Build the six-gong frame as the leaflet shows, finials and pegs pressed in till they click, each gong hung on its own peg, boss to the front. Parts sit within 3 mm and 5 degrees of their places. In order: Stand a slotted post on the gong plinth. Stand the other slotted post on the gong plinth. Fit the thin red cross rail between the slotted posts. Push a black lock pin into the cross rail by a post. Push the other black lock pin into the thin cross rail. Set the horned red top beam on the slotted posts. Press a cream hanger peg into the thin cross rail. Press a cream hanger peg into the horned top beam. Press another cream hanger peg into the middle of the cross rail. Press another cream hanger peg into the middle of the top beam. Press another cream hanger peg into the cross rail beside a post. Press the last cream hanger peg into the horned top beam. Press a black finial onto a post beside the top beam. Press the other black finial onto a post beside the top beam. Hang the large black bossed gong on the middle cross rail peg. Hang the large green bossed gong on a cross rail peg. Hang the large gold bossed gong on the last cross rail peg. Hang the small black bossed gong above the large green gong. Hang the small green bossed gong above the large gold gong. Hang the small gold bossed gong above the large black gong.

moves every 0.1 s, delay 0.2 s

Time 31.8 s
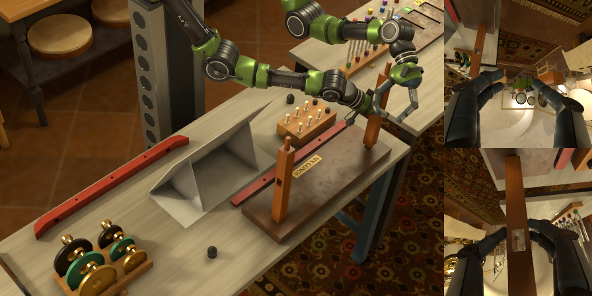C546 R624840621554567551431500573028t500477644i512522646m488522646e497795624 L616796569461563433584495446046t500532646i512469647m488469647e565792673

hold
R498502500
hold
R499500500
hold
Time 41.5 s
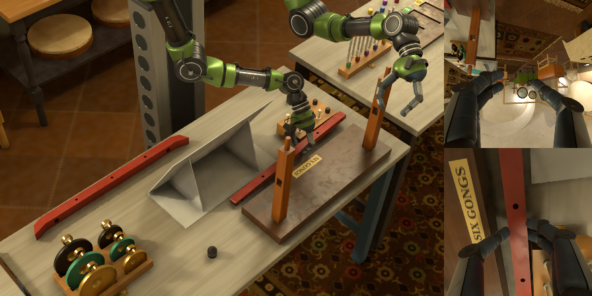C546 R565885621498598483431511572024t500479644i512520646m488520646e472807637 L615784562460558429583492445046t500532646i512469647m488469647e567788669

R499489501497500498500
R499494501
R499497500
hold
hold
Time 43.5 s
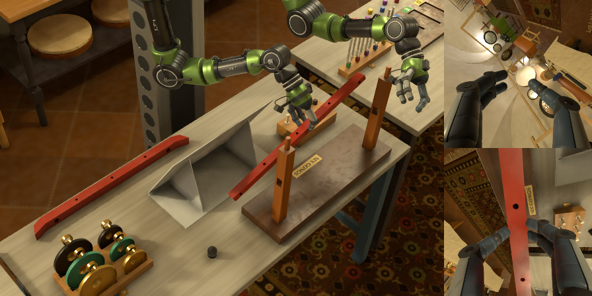C546 R563827591531595497447520582024t500479644i512520646m488520646e459810631 L629783566481514403572569496034t500526645i512475647m488475647e566793676

R494424478521515476500 L505500514488478544500
R495429486524517475500 L503498515488479544500
R499440497525520474500 L500498516488480544500
R502453506526521474500 L498498517488481543500
R506468515526523474500 L495498518488481543500
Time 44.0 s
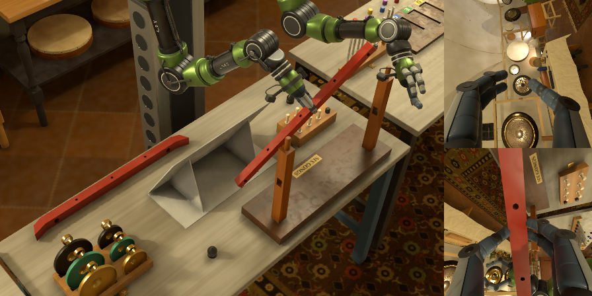C546 R562797580558581512467510594024t500479644i512520646m488520647e465808624 L633782571510495401522598497034t500526645i512475647m488475647e562797681

R509481522526523474500 L492498519489482543500
R512493527524523475500 L488498521489483543500
R513503530523523476500 L486499522489484543500
R514510531521521478500 L483500524490484542500
R514516531519520479500 L481500525491485542500
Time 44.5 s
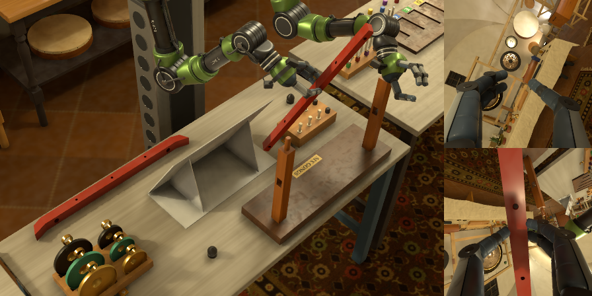C546 R565783585585551514495482598024t500479644i512520646m488520647e460809627 L632781578539494408467592480034t500526645i512475647m488475647e555801686

R514521530518518480500 L478502527491485541500
R513524529516517481500 L477503528492485541500
R513526528515516482500 L475504530493485541500
R513527528514515482500 L474505532493485541500
R513529528513514483500 L473507534494485540500
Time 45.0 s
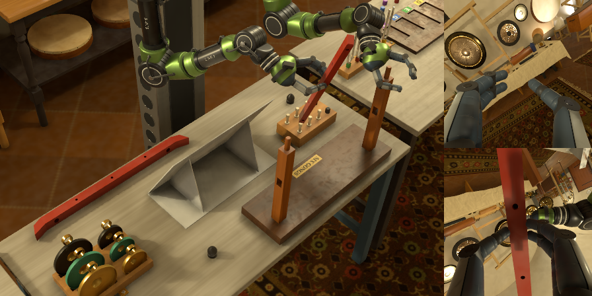C546 R571788596597523498512456589024t500479644i512520646m488520647e447811635 L626782588557510419430558458034t500526645i512475647m488475647e548805692

R512531527513514483500 L473509535494485540500
R512532527513513483500 L473510536495485539500
R513533527513513483500 L473512538495484539500
R513535527512512483500 L474513539496483539500
R513537527512513483500 L475515539496482539500
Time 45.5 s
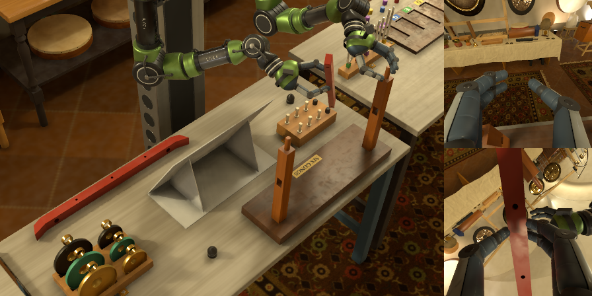C546 R577799606598502481516437576024t500479644i512520646m488520647e441811636 L616785601560537429422511439034t500526645i512475647m488475647e540809700

R513539526512513483500 L477517539496481538500
R513540526512513482500 L478519538497480538500
R513541526512512482500 L481521538497479537500
R513542526512512481500t500523491m500478491 L483523537497478537500
R513542526512511481500 L486526535497476537500
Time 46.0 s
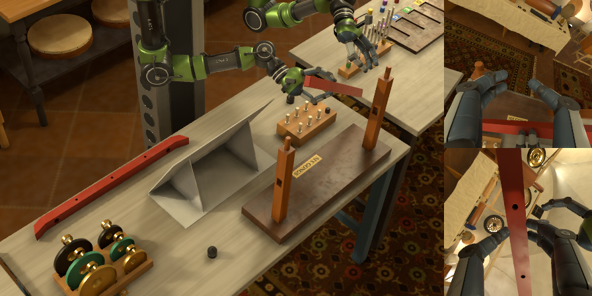C546 R582812615593487465513424564024t500479644i512520646m488520647e448811635 L607790615551560439440474424034t500526645i512475647m488475647e531810708

R512541525513511480500 L488529534498475536500
R511538523513511479500 L491532531498475535500
R510535521513511479500 L493536529498474535500
R508526516512509481500 L496540526499474534500
R506517512510507484500 L498542523499474533500
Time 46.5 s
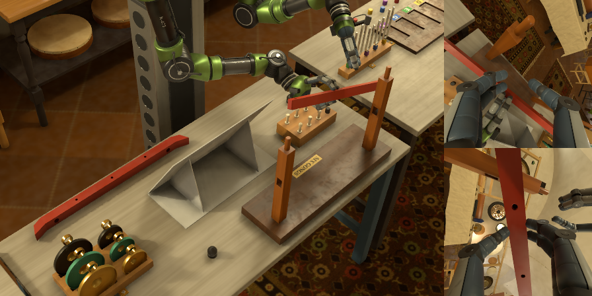C546 R587829626578470445499412548024t500479644i512519646m488520646e463809640 L601802631531581450491450414034t500526645i512475647m488475647e523811714

R504509507507504489500 L499540518500477528500
R502504504505502493500 L500535512500480523500
L499526508501486516500
L499517505501491510500
L499509502
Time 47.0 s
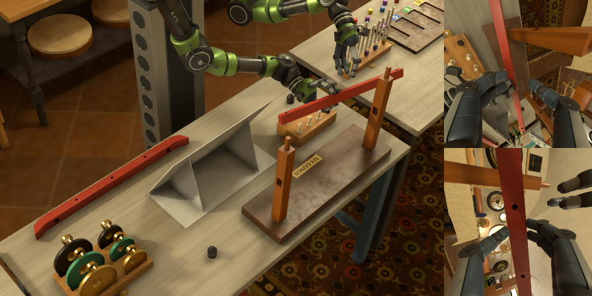C546 R590836630566463435485408537024t500479644i512519646m488520646e477805646 L600817639510589455540455420034t500526645i512475647m488475647e517810717

hold
L499502500
hold
hold
L498504500500498501500
L499508499500496503500
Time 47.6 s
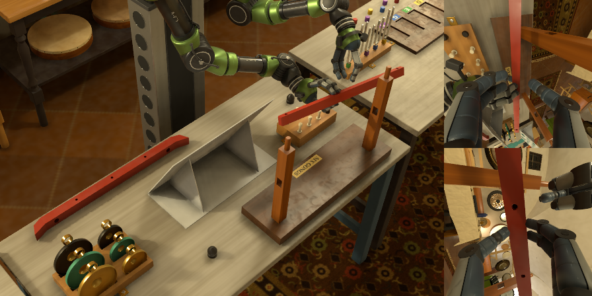C546 R590836630565463434484408536024t500479644i512519646m488520646e477805647 L600822640505590457550460423034t500526645i512475647m488475647e517810717

L499513497500494504500
L500517495500494504500
L500521493500495503500
L500523491
L499523490
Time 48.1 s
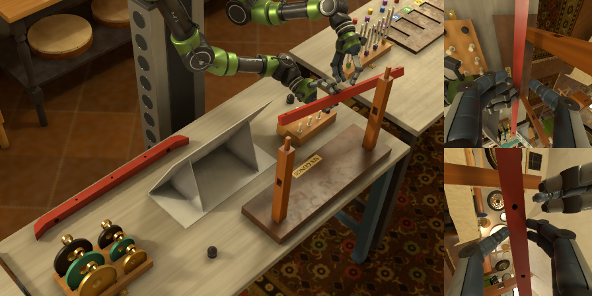C546 R590836630565463434484408536024t500479644i512519646m488520646e477805647 L600825640504590457555462426034t500526645i512475647m488475647e517810718

L499522490t500496500i500505500m500505500
L499516492499500500500t500489500i500513500m500513500
Lt500489500
Lt500497499i500503499m500503499
L498501500500500500500t500489496i500509497m500509497
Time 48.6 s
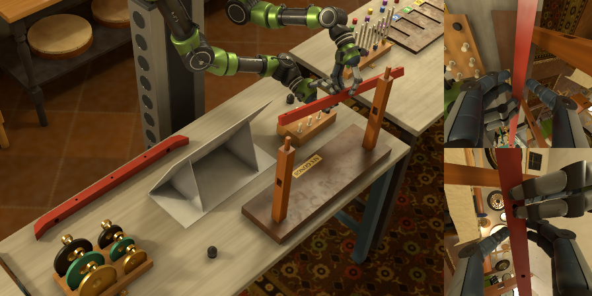C546 R590836630565463434484408536024t500479644i512519646m488520646e477805647 L600834636504590457557463427022t500520645i512481647m488481647e517810718

L498501500t500482491i500514493m500515493
Rt500518494i500484494m500483494 Lt500476489i500519492m500520492
Rt500506498i500494498m500494498 Lt500477489i500519492m500519492
Rt500499500i500501500m500501500 L499500500
Rt500498500i500502500m500502500 Li500519492
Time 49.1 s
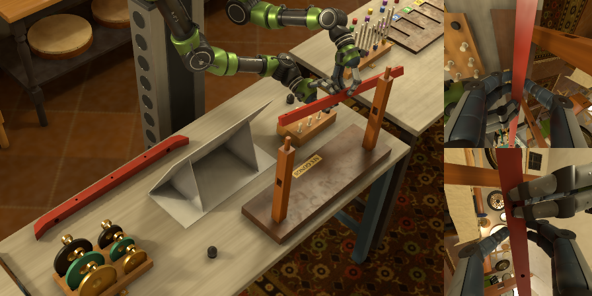C546 R590836630565463434484408536024t500478645i512519646m488520646e477805647 L600834636504590457557463427012t500515644i512486646m488486646e517810718

Rt500498500i500504500m500504500
Rt500497500i500504500m500504500
Rt500494500i500507500m500507500
Rt500494500
Rt500497500
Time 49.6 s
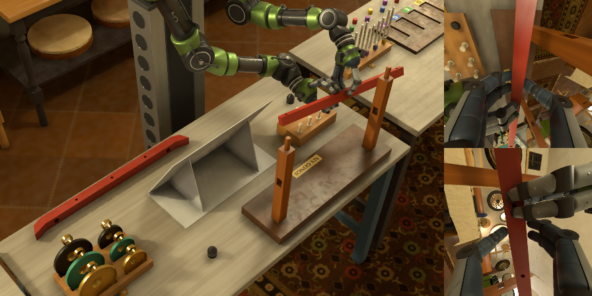C546 R590836630565463434484408536032t500474645i512524646m488524647e477805647 L600834636504590457557463427012t500514644i512485646m488485646e517810718

hold
R498501500
R495503504i500501501
R491505508
R485509514
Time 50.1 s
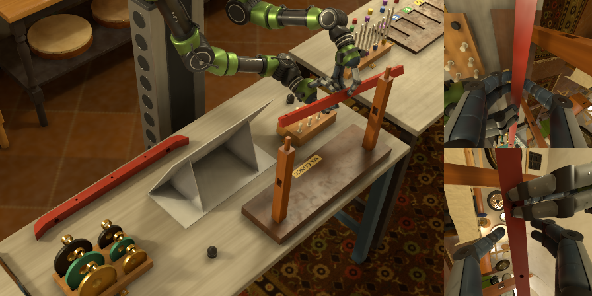C546 R590836630565463434484408536041t500470645i512528646m488529647e477805647 L600834636504590457557463427012t500514644i512485646m488485646e517810718

R481511517
R481511518
R481508515499500500500 L500500501
R471503509496498500500 L511501506501500500500
R457498503493496501500 L525503512502501501500
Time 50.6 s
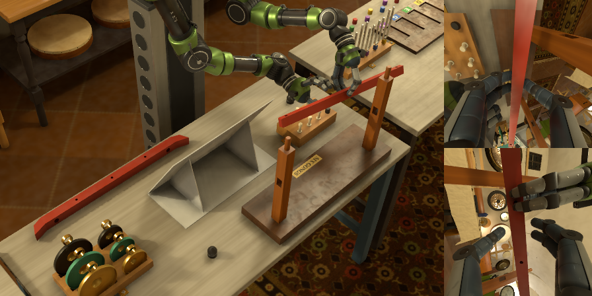C546 R584839636566463434484408536042t500470645i512529647m488529647e475806648 L600834636504590457557463427012t500514644i512485646m488485646e517810718

R445494499490494502500 L543505521504503501500
R443492497489494502500 L557507528506505502500
R457493497492495501500 L566507534508507502500
R475496498 L570506538509509502500
L572504541510509502500
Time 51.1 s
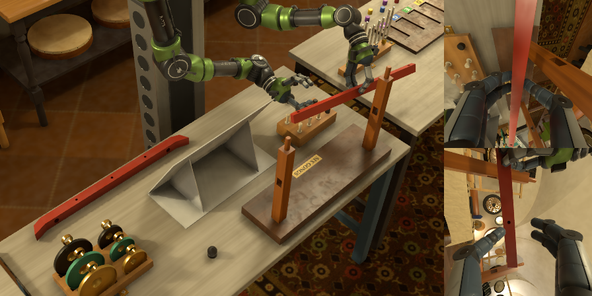C546 R567838637570459442484412544042t500470645i512529647m488529647e458810642 L614836642501592460556467424012t500514644i512485646m488485646e524811713

L571503543510508502500t500479490m500520491
R498501501 L570501543511506502500
L568500543511504502500
L568500543511501502500
L568501542510499502500
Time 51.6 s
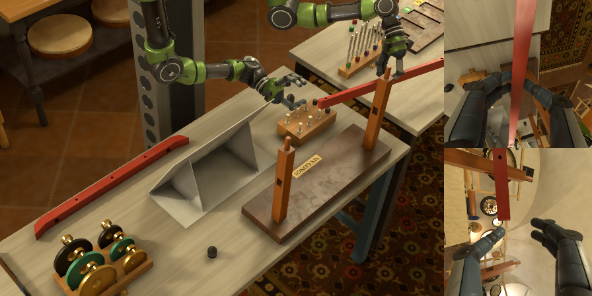C546 R564837636571457444483413546042t500470645i512529647m488529647e452811638 L639838657494596471548478415012t500514644i512485646m488485646e551807707

L570502540509495501500
L570503538509491501500
L568503532509486501500
L562502525508484501500
L546500512507484501500
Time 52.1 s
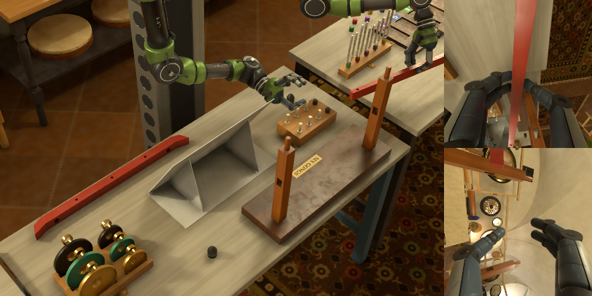C546 R564837637571457444483413546042t500470645i512529647m488529647e452811638 L669840675491598485552492415012t500514644i512485646m488485646e576795707

L529497500506485501500
L510497491
L499497489502494500500
L494499491
hold
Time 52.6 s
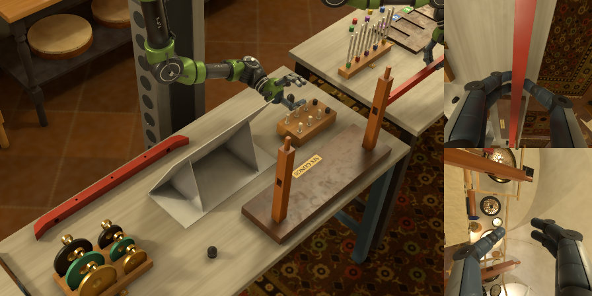C546 R564837636571457444483413546042t500470645i512529647m488529647e452811638 L684840678491599491567500426012t500514644i512485646m488485646e591783706

L496499497
hold
hold
hold
hold
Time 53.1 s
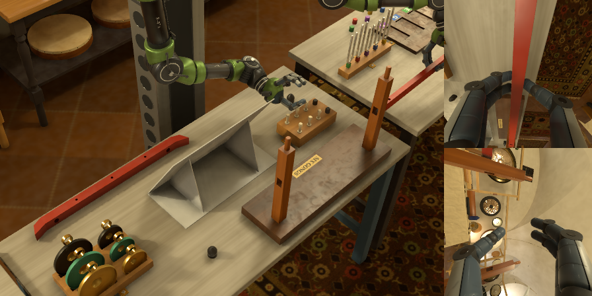C546 R564837637571457444483413546042t500470645i512529647m488529647e452811638 L683840676491599492568500427012t500514644i512485646m488485646e590784705

hold
R498501500
hold
L499498500
R498501500
hold
L498499500
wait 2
L498499500501500502500
L498498500502501504500
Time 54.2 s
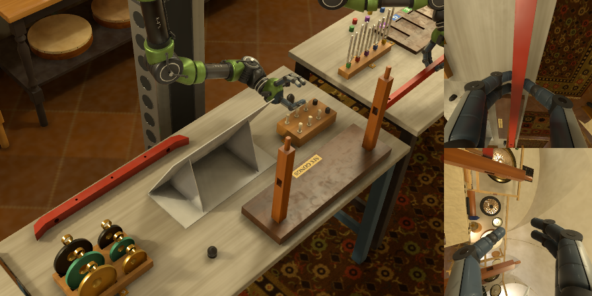C546 R563837636571457444483413546042t500470645i512529647m488529647e451811638 L683839676491599492568500427012t500514644i512485646m488485646e590784705

L498498500502501504500
hold
L497499499501500501500
L496499497
L494499496
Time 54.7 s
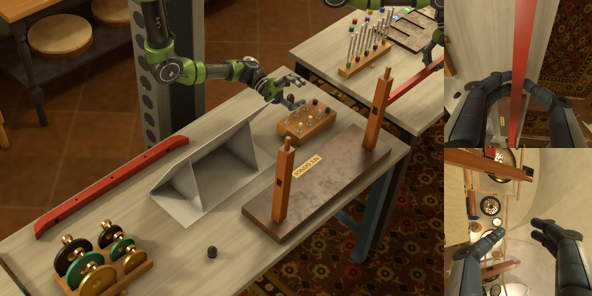C546 R563837636571457444483413546042t500470645i512529647m488529647e451811638 L682839676487599493568504426012t500514644i512485646m488485646e591782704

L493499495
L492499494
L492499494
L493499495
L494499496
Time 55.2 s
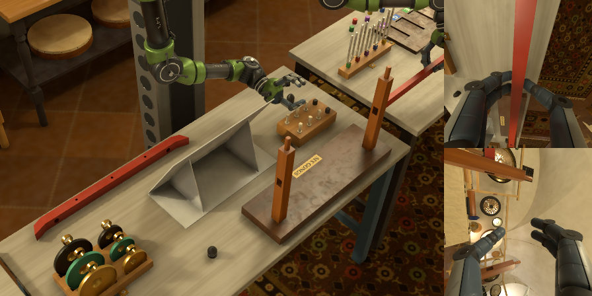C546 R563837636571457444483413546042t500470645i512529647m488529647e451811638 L680839675487599494568505427012t500514644i512485646m488485646e590783704

L496499497
hold
hold
hold
R504499497497500506500t500503501i500496500m500496500 L491499493
R510497493494499512500t500503499i500496499m500497499 L483499486
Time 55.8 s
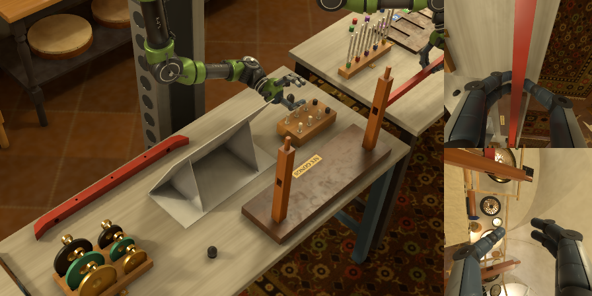C546 R563837636571457444483413546042t500470645i512529647m488529647e451811638 L679839673487599494568505427012t500514644i512485646m488485646e589785703

R516493489491499520500t500511497i500490497m500490498 L471499475
R519491486489498525500t500503499i500497499m500497499 L463499468
R521489486488496529500t500509498i500493499m500493499 L457500462
R521489486488495530500t500496502i500503501m500503501 L455500460
R520488487489494531500i500503501 L455500460
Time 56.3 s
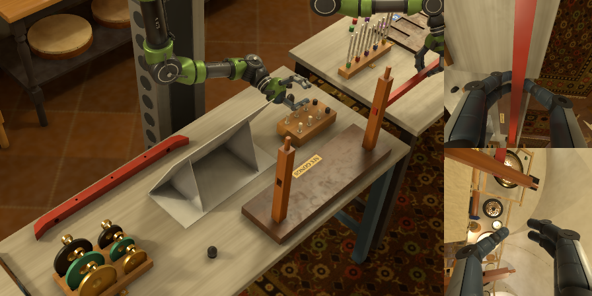C546 R568835634578465448498415553028t500478643i512522645m488522645e450811637 L673839667487599494568504427012t500514644i512485646m488485646e583789701

R519488487489493531500 L455499460
R518488487490491531500 L455499460
R518488487491490531500 L454499460
R518488488491488530500 L454500460
R518488488491487530500 L455500460
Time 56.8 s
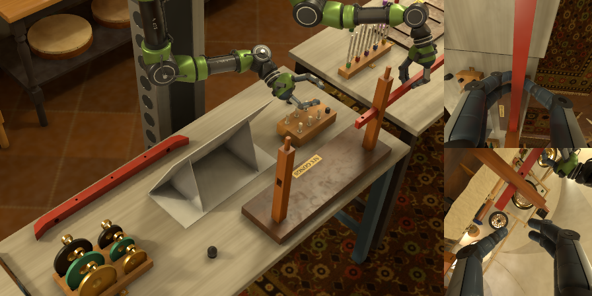C546 R576832629590490457523428565033t500474645i512525646m488525646e449811636 L657839653487599494568504427012t500514644i512485646m488485646e570797697

R517488488492485529500 L461500465t500480491i500520491m500521490
R517488488492484529500 L469499472
R517488487493483529500 L480499482
R518488487493481528500 L488499490
R519488487493480528500
